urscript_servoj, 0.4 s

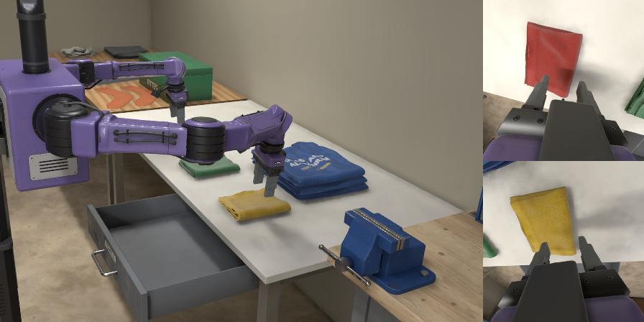R joints 89 34 83 69 -52 -92 63, 615 -183 901, 0 18 -98, -4 -98 -18, 59. L joints 76 55 106 63 -79 -100 39, 622 491 908, 14 17 -97, 2 -98 -17, 57. Torso joints 739. Base. Camera -145 -1397 1546, 46 81 -37, 88 -47 5
servoj([1.5566, 0.5983, 1.4502, 1.2066, -0.9048, -1.6119, 1.0960]) # right
rq_move(95) # right
servoj([1.3214, 0.9528, 1.8530, 1.0931, -1.3871, -1.7492, 0.6734]) # left
rq_move(100) # left
set_torso([0.739])
set_base([0.000, 0.000, 0.0000])

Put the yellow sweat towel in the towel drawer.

servoj([1.4972, 0.5859, 1.4589, 1.1511, -0.9168, -1.5347, 0.9983]) # right
rq_move(116) # right
servoj([1.3209, 0.9525, 1.8528, 1.0924, -1.3875, -1.7482, 0.6726]) # left
set_base([0.000, 0.000, 0.0001])
